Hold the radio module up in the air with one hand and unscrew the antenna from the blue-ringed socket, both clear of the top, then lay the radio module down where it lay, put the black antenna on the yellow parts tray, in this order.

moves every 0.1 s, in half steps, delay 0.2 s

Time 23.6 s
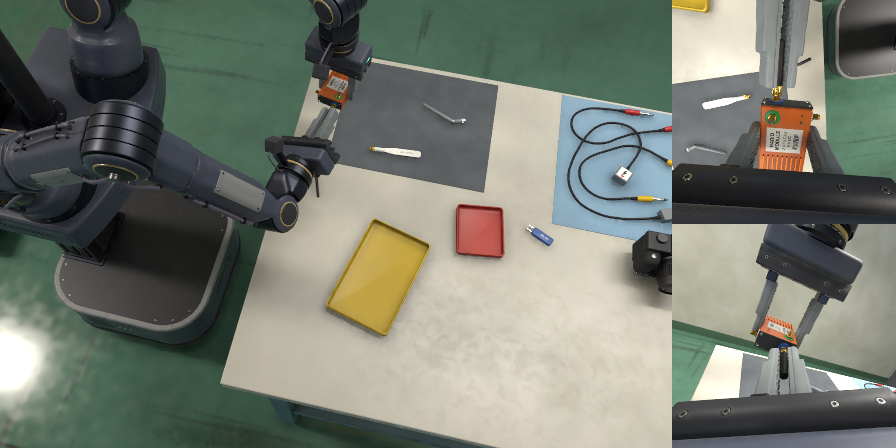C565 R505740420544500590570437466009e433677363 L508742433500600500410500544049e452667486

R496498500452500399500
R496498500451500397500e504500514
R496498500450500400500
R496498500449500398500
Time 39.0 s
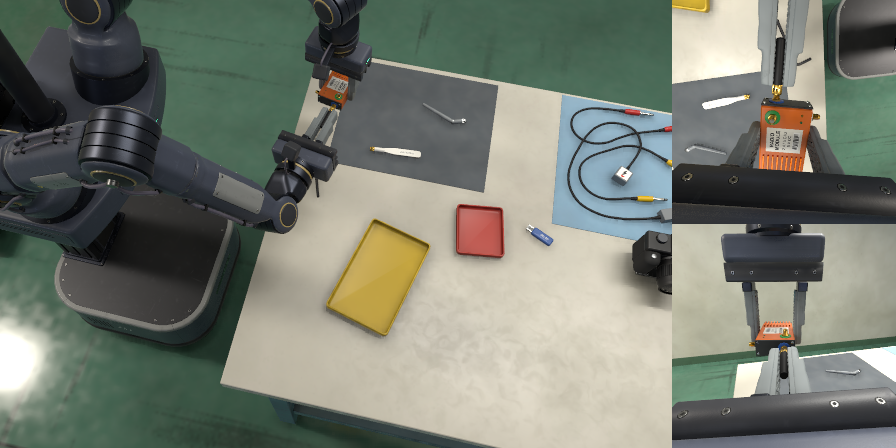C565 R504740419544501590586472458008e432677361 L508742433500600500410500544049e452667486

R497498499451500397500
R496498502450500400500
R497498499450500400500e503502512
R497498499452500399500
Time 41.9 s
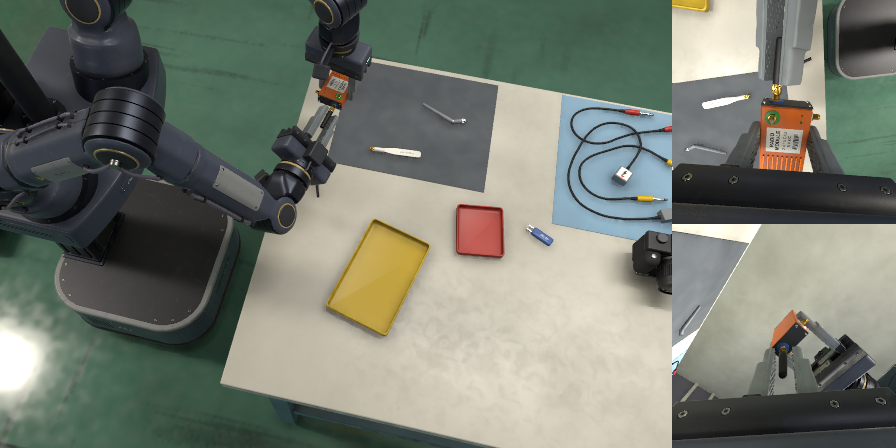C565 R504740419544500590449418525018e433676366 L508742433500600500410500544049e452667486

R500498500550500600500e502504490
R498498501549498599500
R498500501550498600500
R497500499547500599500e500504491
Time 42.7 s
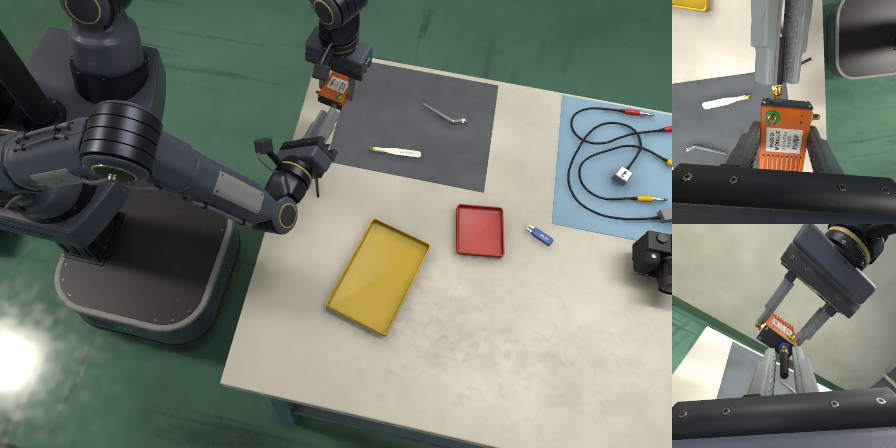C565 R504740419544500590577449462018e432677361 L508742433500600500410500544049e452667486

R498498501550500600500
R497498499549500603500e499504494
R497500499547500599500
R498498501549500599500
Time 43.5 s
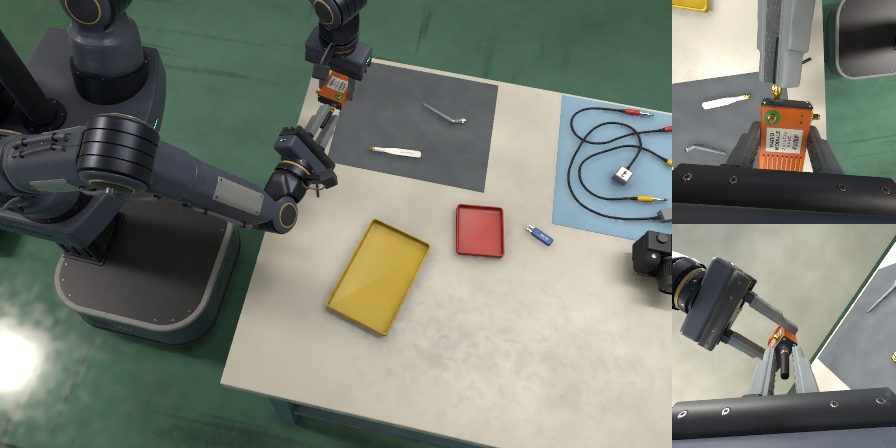C565 R504740419544500590541589480018e432677358 L508742432500600500410500544049e452667486

R498498501550500600500
R498498501543500590500
R498498501527500556500
R497498499511500519500
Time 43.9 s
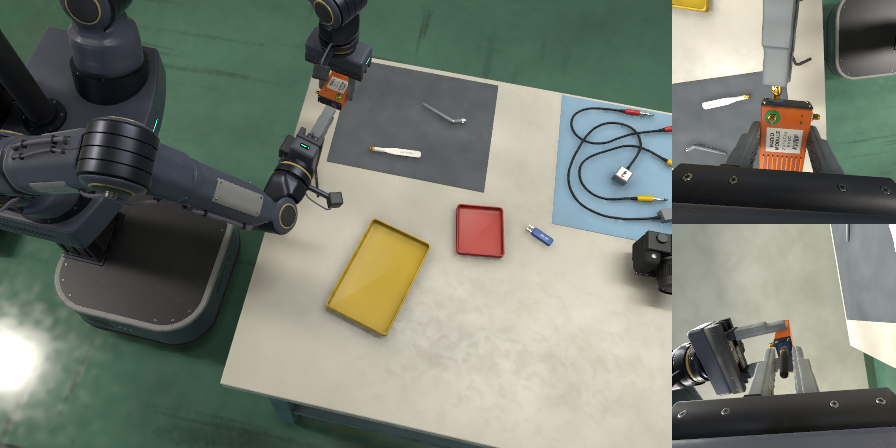C565 R504740419544500590470594515018e431678356 L508742433500600500410500544049e452667486

hold
R498498501500500500482
hold
hold
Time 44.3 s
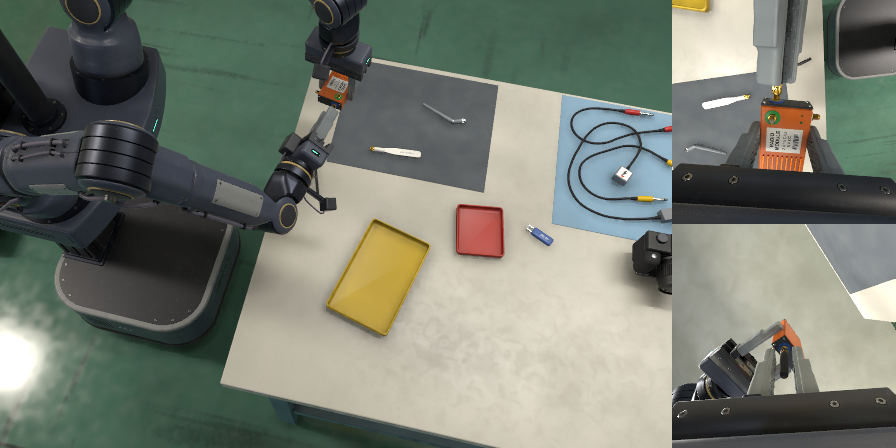C565 R504740419544500590455586522018e431678356 L508742432500600500410500544049e452667486

hold
R497498499
hold
R497498499495500489500
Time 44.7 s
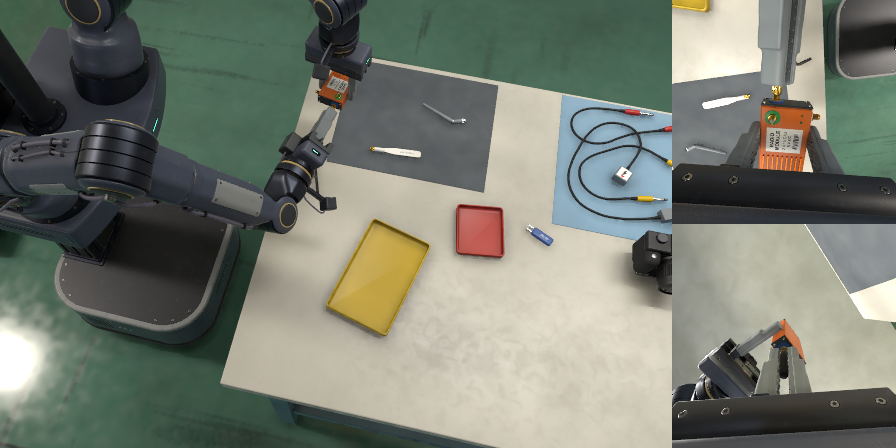C565 R504740419544500590455586522008e431678356 L508742432500600500410500544049e452667486

R497498499478500455500
R497498499461500419500e504500509
R498498501453500401500
R498498501452500399500
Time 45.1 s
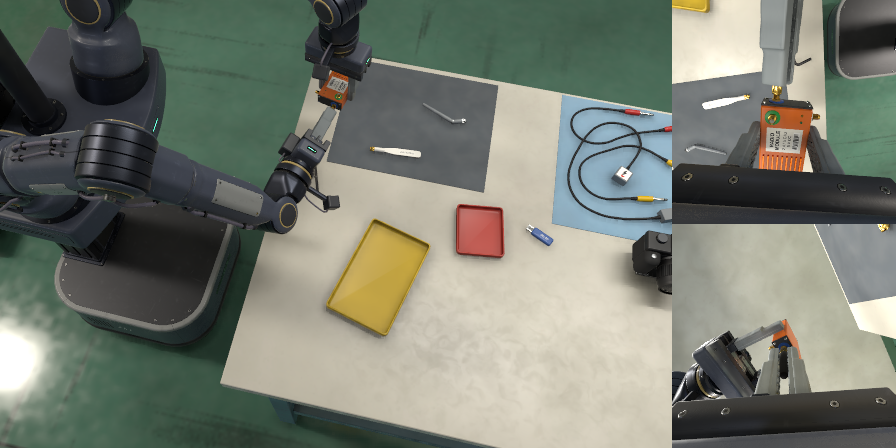C565 R504740419544500590484598508008e431678357 L508742432500600500410500544049e452667486

R497498499452500399500e504500509
R497498499451500397500
R498498501451500397500
R498498501452500399500
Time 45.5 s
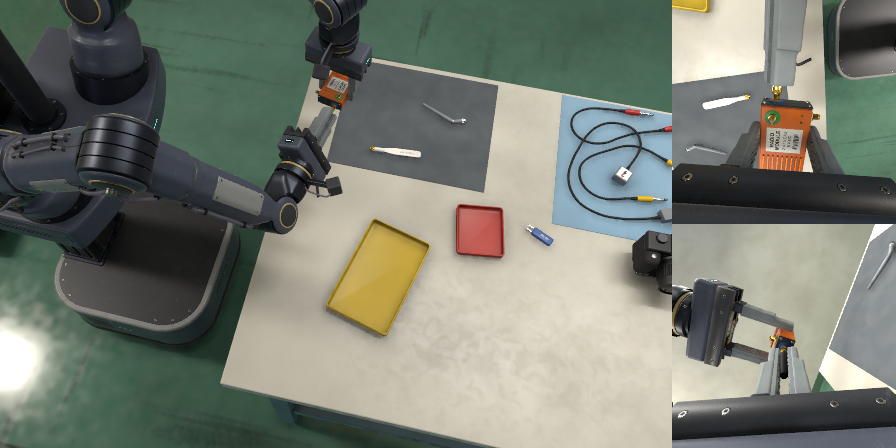C565 R504740419544500590553581474008e432677359 L508742432500600500410500544049e452667486

R497498499451500397500e502500510
R497498499452500399500
R498498501452500399500
R498496501451500397500e502500510
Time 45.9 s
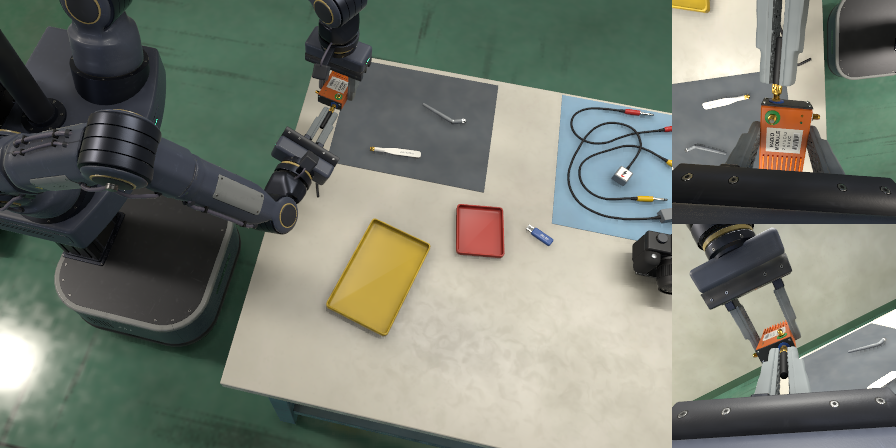C565 R504740419544500590589512456008e432677360 L508742432500600500410500544049e452667486

R497498499451500397500
R497498499451500397500
R498498501451500397500e503498512
R497498499450500400500
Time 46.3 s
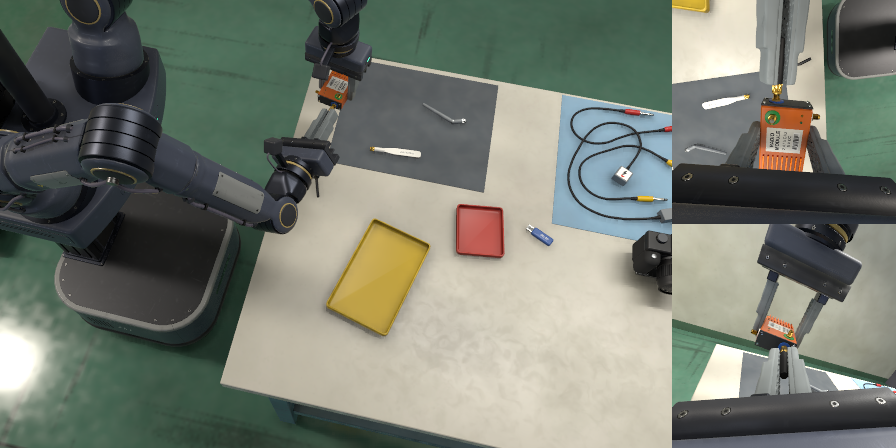C565 R504740419544500590568435467008e432677362 L508742432500600500410500544049e452667486

R496498500450500400500
R496498500452500399500e503500512
R497498499452500399500
R497498499450500400500
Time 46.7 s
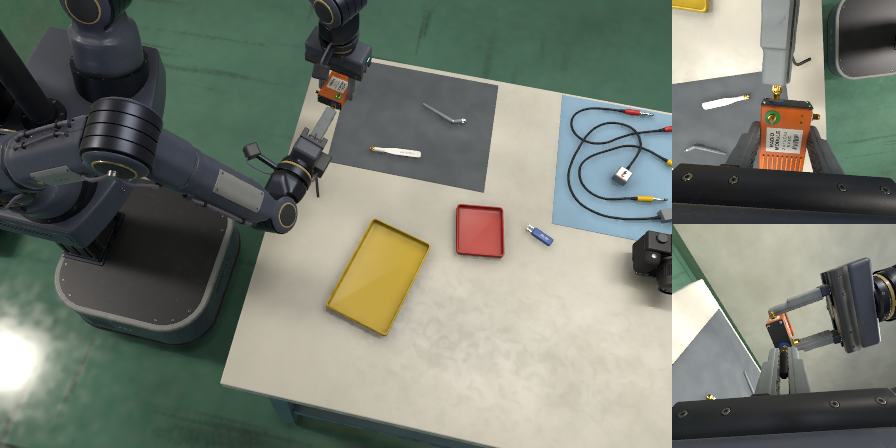C565 R504740419544500590504400498008e433676364 L507742432500600500410500544049e452667486

R497498497450500400500e503500512
R494498496449500398500
R495498498451500397500
R497498499452500399500e505502515
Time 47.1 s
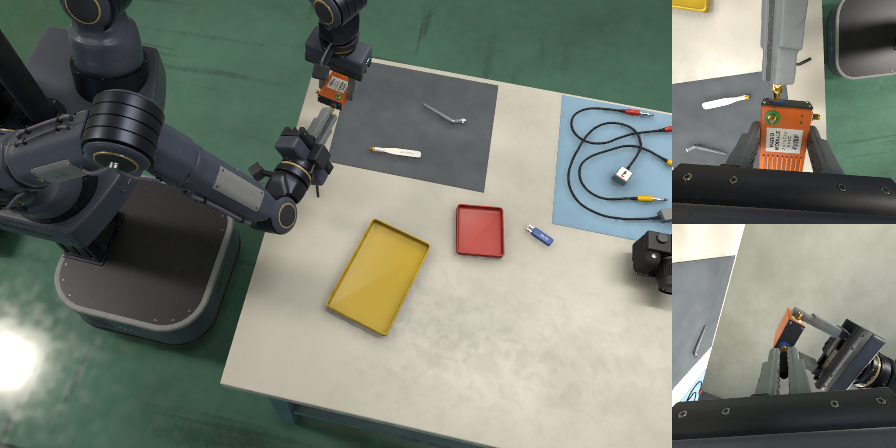C565 R504740418544500590438428531008e433676366 L508742433500600500410500544049e452667486

R499500498450500400500
R497498499454500409500
R497498499471500443500
hold
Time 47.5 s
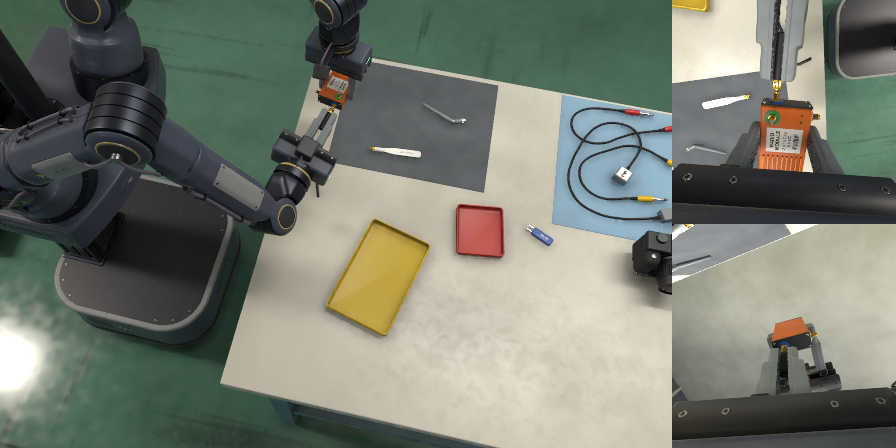C565 R504740418544500590410500544008e433675369 L508742433500600500410500544049e452667486

hold
R497500499
R492500492
R489498485501500502500 L498498501500498500500
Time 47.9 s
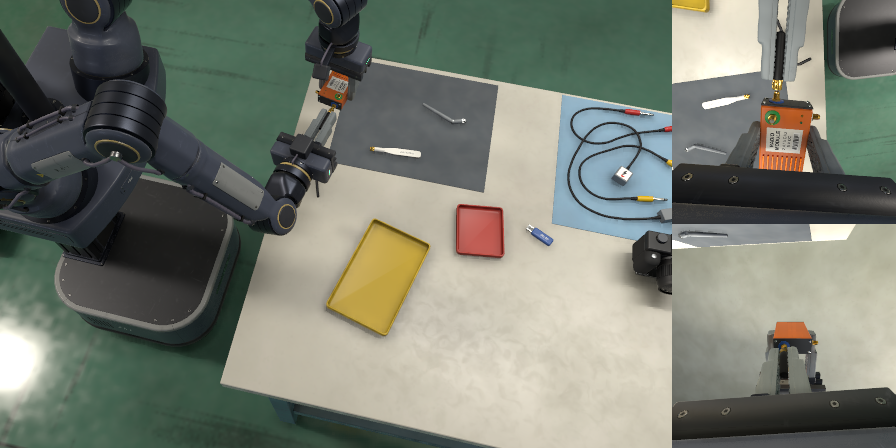C565 R504740418544500590411509544008e433675369 L508742433500600500410500544049e452667486

R488498477508500514500 L497498499500482500500
R485500470515500529500 L497498499499460498500
R485502461521502548500e495500483 L497498499499438498500
R491504454527504562500e495498483 L496498502500422500500
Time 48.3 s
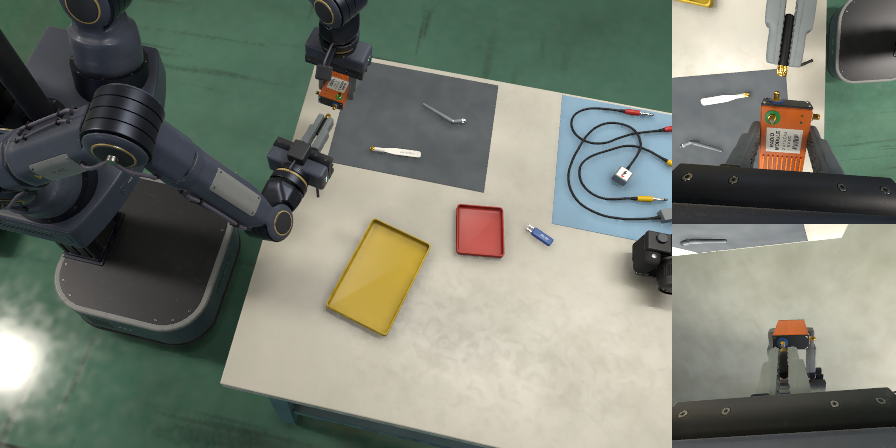C565 R502741414544500590410498544008e432675366 L508742432500600500405500531049e452667485

R503514451526508569500 L498498501501414502500
R514520446524510570500 L501498502500414500500
R521524447522514571500 L506504504500414500500
R527526447524518575500 L514510511500412500500
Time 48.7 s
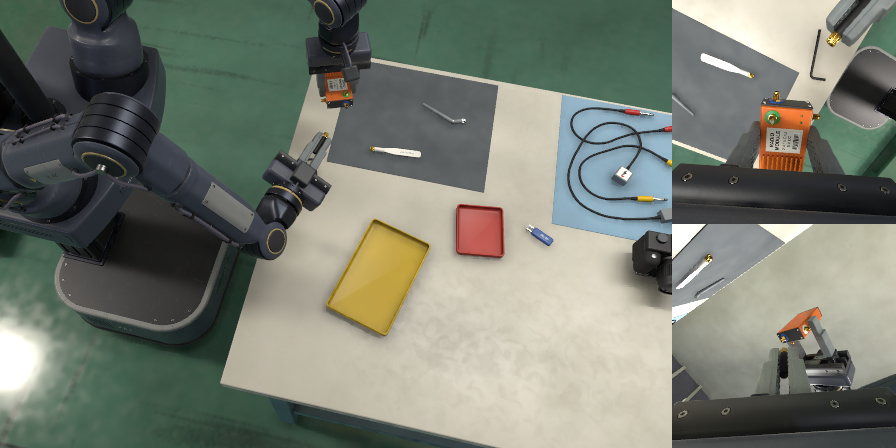C565 R502743403548506588426449544008e431675362 L508742432500600500404500473049e450665482

R529528450523520573500e507512497 L525518517500412500500
R530528448525522572500e509512500 L535526524500414500500
R529526450526524569500 L541532530500416500500
R528528449527528571500 L550536535499412498500
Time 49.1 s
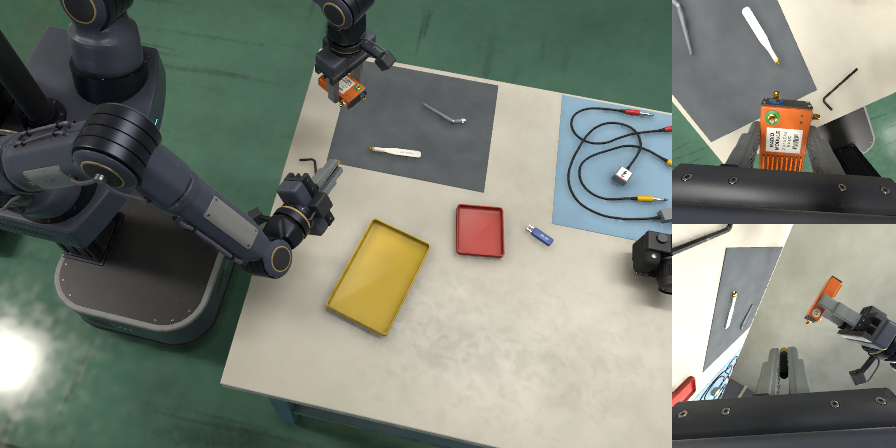C565 R508749392553518583469413539008e432676360 L513746436500600500439500421049e451666479

R529528450525528568500 L553540536499412498500
R527526451527530567500 L553540536499414498500
R528526449528534564500e512518502 L553540538500414500500
R528528449528536564500e513520505 L553542538500414500500
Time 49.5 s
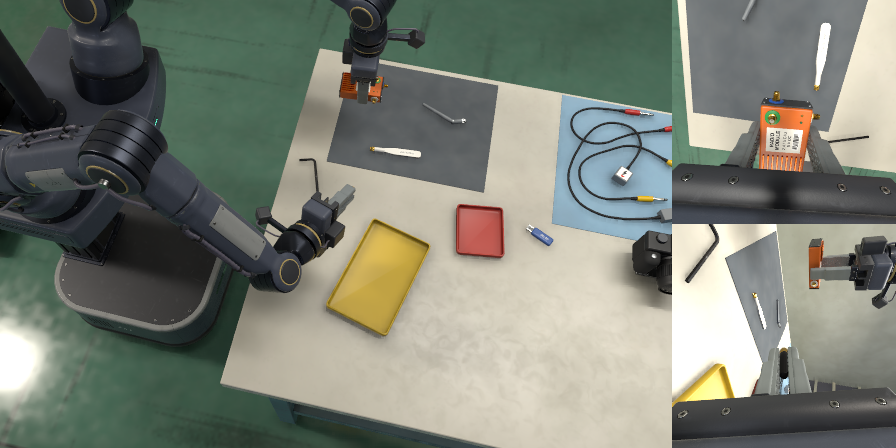C565 R515755381557531576523405521008e433679359 L524755443500600500499500400049e457672476

R529528450530538563500e514522503 L550548535499414498500
R528526449529540562500e513522501 L545554528499416498500
R524526450529542557500e514524498 L532560523500432500500
R526524449532546558500e514524503 L522566516500446500500
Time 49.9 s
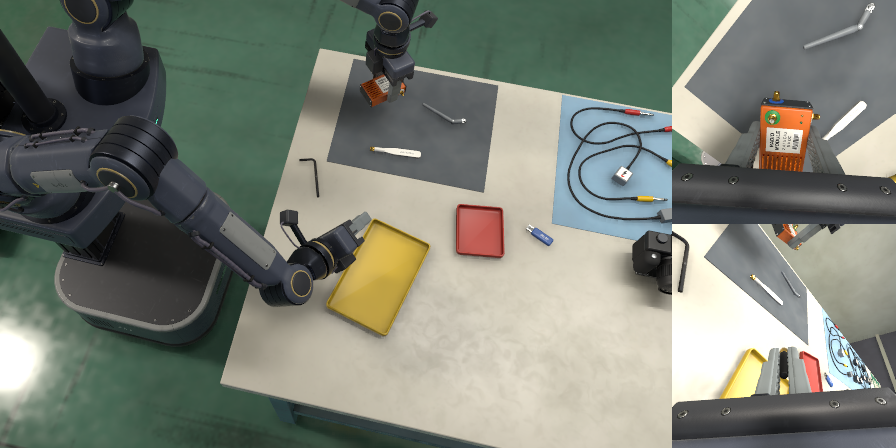C565 R521762371559543568565425491008e436683359 L535765450500600500558500418049e464682473

R523522457533544556500 L513558510499472498500
R518518462533544551500 L504548505499490498500
R514516468535546550500 L499536503
R512512473536546548500 L497528499
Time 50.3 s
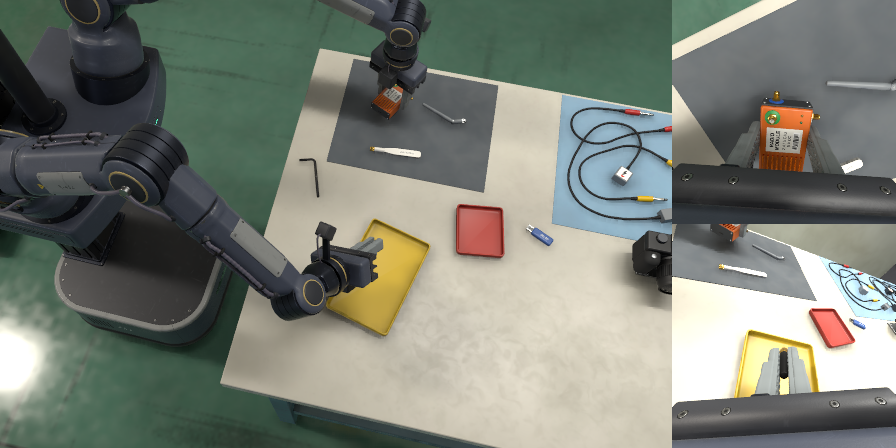C565 R526767361560552560580462453008e438688359 L539778453500600500577500436049e468691472

R509510481532538538500 L498518501
R507508486523528527500 L498512501
R503502492513516514500
R499498498 L497500499
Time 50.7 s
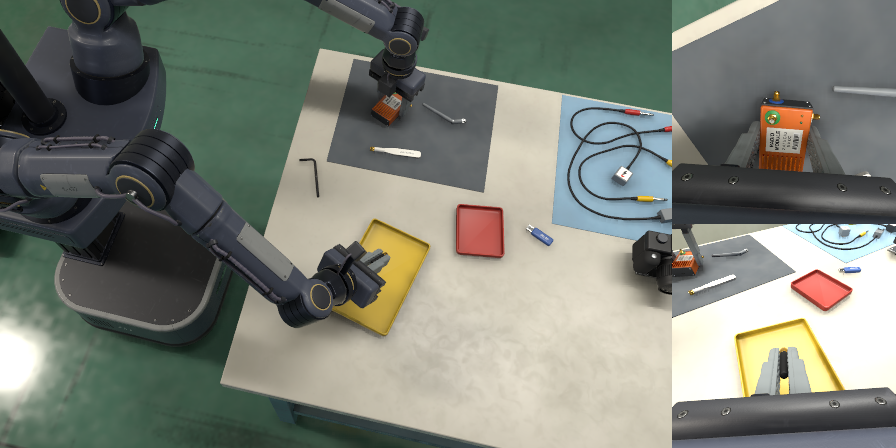C565 R529769356561557556569497428008e440690359 L539783453500600500577499436049e469693472

hold
hold
R498508501 L498498501500500500536
R498520501e510520502
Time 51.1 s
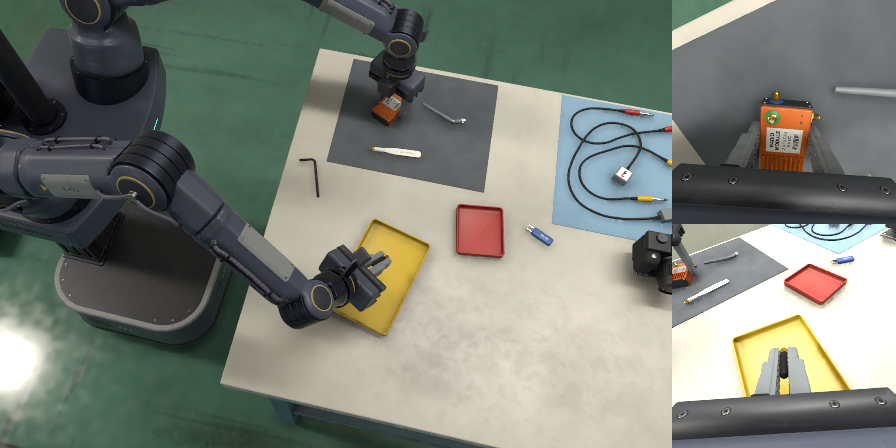C565 R529769356561557555567500426008e440690359 L539784453500600500577500436049e469693472

R497530499e512528502
R498534501
R498532501
R496526502 L496496500
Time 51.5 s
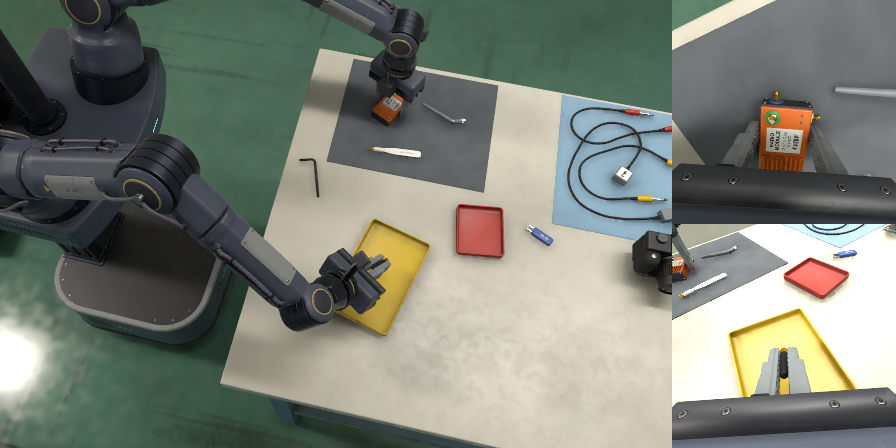C565 R529775356561557555567500426008e441695359 L539784453500600500577500436069e469694472

R497520499498500501500 L496480500
R497514499 L498458501
R498510501 L498432501
R496508502500500500510 L498416501
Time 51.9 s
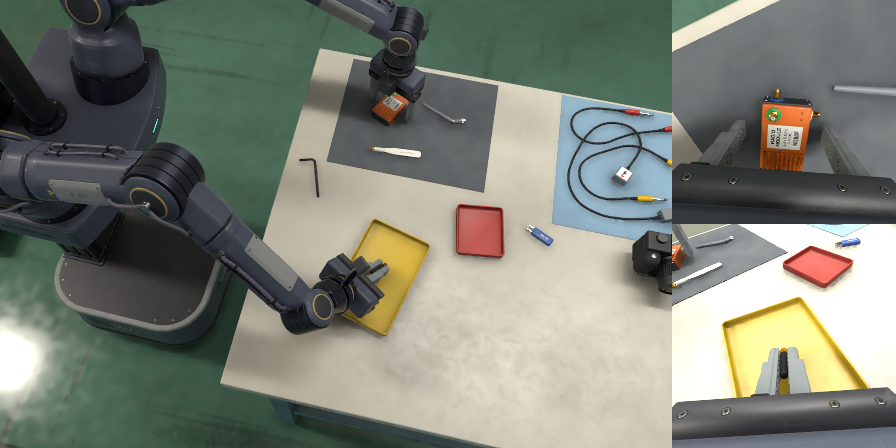C565 R529780356561558555567500426008e442698358 L539780453500600500577500436085e468692472

L497410499
R498500501 L497416499
L497434499
L496456500
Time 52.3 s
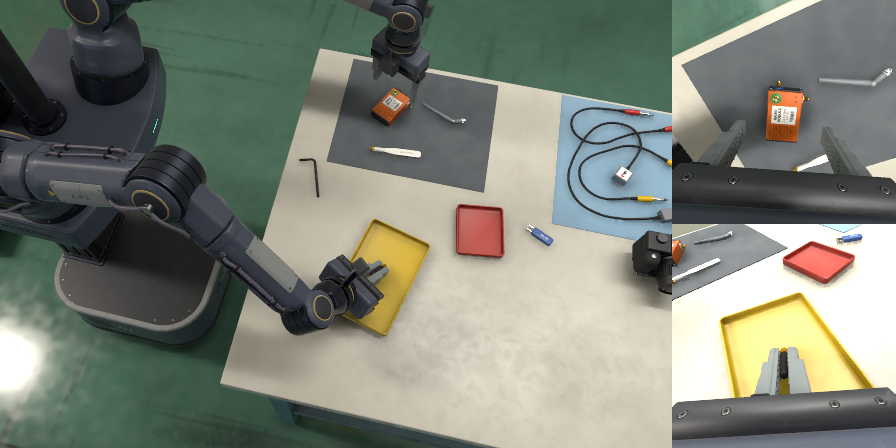C565 R529782356561558555567500426008e443698358 L539762453501600500577499436085e465684472

L498476501
hold
hold
hold
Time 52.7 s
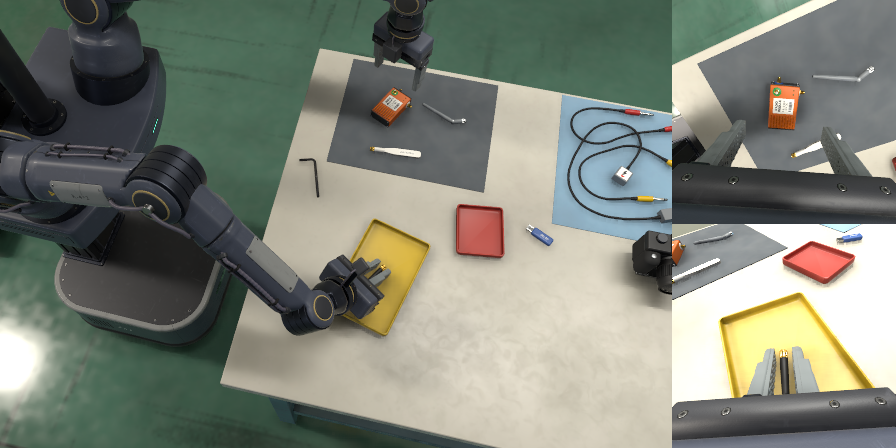C565 R529782356561558555567500426018e443698358 L539756452500600500577500436085e464683472

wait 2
R494484496
R488468492
R484448487
R480438485500500500540
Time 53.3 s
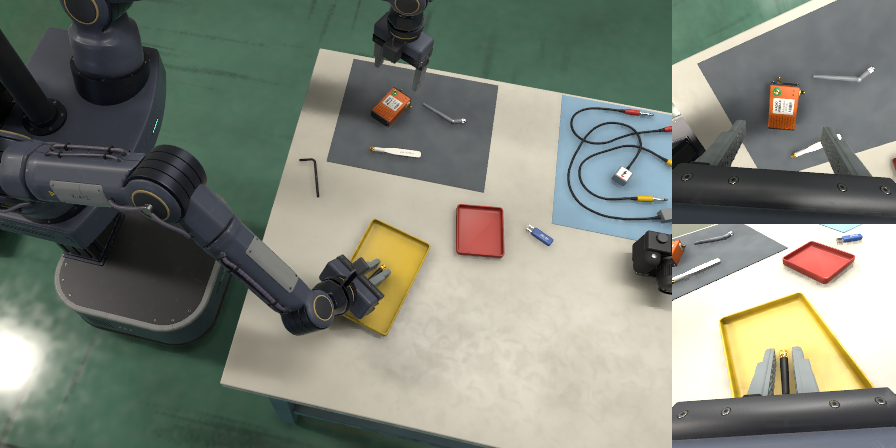C565 R529780355561558555567500426018e442696358 L539756452500600500577500436085e464683472

R477426482500500500540e481454502
R473418479500500500540e477450503
R477426482500500500540e477458501
R480436485500500500534e480466498
